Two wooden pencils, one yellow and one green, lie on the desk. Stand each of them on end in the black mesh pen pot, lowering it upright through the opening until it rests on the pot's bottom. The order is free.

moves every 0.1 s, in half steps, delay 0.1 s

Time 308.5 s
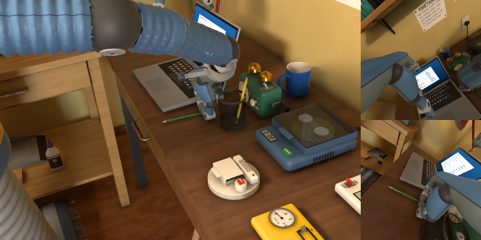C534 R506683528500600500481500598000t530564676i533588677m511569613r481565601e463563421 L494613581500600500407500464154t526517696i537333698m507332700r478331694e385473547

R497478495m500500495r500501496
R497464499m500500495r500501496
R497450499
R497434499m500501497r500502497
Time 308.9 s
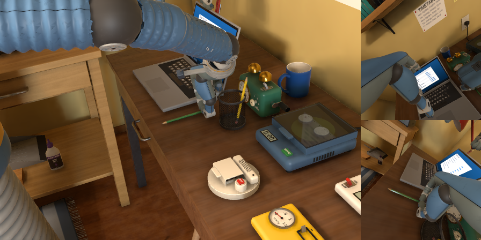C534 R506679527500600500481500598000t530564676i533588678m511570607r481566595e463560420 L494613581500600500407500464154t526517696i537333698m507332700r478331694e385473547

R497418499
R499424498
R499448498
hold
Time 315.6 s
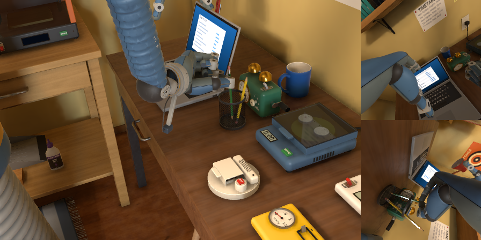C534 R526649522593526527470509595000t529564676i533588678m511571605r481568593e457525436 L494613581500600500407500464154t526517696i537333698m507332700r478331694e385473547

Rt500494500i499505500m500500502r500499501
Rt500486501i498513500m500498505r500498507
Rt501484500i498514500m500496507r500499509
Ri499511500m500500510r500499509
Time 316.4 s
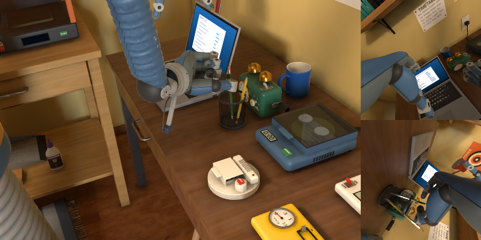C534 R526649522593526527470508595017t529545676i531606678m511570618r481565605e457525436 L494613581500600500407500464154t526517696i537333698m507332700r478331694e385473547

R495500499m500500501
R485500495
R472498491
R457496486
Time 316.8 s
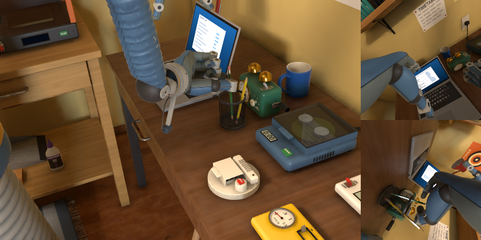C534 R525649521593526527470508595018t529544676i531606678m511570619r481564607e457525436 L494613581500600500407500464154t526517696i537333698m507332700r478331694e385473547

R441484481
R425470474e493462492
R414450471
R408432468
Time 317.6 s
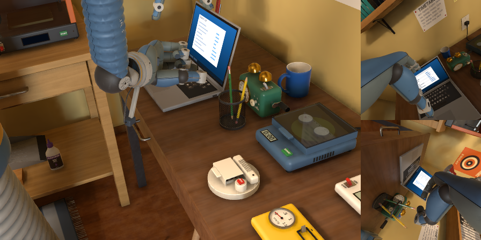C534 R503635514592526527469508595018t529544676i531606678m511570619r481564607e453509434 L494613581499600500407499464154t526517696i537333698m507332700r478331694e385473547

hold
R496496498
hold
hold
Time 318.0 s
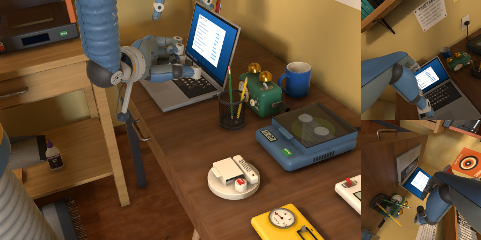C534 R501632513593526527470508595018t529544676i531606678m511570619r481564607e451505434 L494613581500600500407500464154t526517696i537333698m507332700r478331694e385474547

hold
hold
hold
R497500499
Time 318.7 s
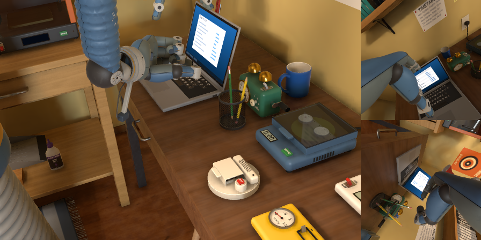C534 R501632513593526527470509595018t529544676i531606678m511570619r481564607e451505434 L494613581500600500407500464154t526517696i537333698m507332700r478331694e385474547

done
